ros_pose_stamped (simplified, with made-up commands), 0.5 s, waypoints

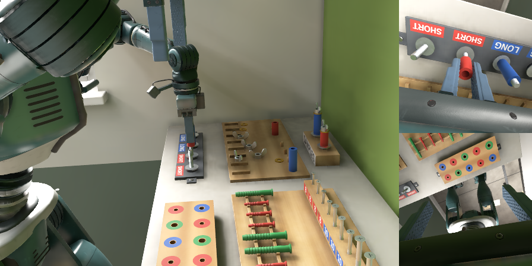R 349 -50 1229, 0 0 -100, 0 -100 0, 110. L 272 355 921, 0 0 -100, -18 98 0, 19. Base. Camera 512 -681 1333, -19 92 -36, 98 18 -7
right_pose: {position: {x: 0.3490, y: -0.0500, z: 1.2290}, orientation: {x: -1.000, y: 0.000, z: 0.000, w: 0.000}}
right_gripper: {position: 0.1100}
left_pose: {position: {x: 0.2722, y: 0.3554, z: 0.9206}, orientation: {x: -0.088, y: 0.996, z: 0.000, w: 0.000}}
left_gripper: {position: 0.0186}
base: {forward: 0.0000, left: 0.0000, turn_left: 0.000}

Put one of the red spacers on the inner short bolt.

right_pose: {position: {x: 0.3491, y: -0.0499, z: 1.2284}, orientation: {x: -1.000, y: 0.000, z: 0.000, w: 0.000}}
left_pose: {position: {x: 0.2723, y: 0.3551, z: 0.8941}, orientation: {x: -0.089, y: 0.996, z: 0.001, w: 0.000}}
left_gripper: {position: 0.0000}
base: {forward: -0.0006, left: -0.0002, turn_left: 0.000}
